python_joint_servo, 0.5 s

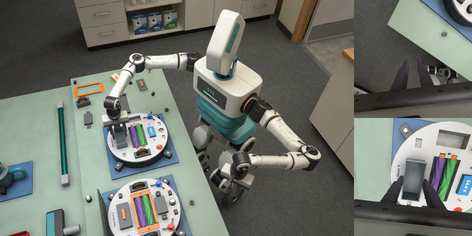R joints 97 35 -99 70 -83 87 -32, 571 -250 128, 0 0 -100, -92 40 0, 55. L joints 113 78 -97 111 100 -103 52, 381 399 208, 0 0 -100, 32 -95 0, 25. Torso joints 364. Base. Camera 948 705 1440, -41 -50 -77, -77 64 -1
right.servo_j([1.693, 0.616, -1.726, 1.227, -1.445, 1.523, -0.563])
right.gripper.move(0.055)
left.servo_j([1.970, 1.368, -1.697, 1.929, 1.741, -1.791, 0.904])
left.gripper.move(0.025)
torso.move(0.364)
base.move(0.000, 0.000, 0.000)

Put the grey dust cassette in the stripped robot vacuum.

right.servo_j([1.660, 0.613, -1.735, 1.222, -1.458, 1.490, -0.564])
right.gripper.move(0.049)
left.servo_j([1.969, 1.364, -1.697, 1.924, 1.742, -1.792, 0.904])
